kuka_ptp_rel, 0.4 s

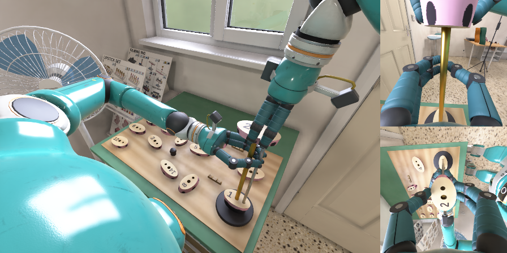R joints 120 53 -58 108 112 -99 -101, 408 -39 340, -2 13 -99, -99 -14 0, 43, tips 0 -31 146, 12 27 146, -12 31 146. L joints 74 67 -66 128 51 7 108, 409 -42 256, 16 -99 0, -99 -16 0, 5, tips 0 12 146, 12 -10 147, -12 -10 147. Torso joints 408. Base. Camera 118 -119 564, 55 55 -63, 71 -71 -1

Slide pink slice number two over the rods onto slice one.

R: PTP_REL {A1 -2.75, A2 0.08, A3 -0.83, A4 2.48, A5 -2.48, A6 2.03, A7 0.55}
R: GRIP(28.8)
L: GRIP(0.0)
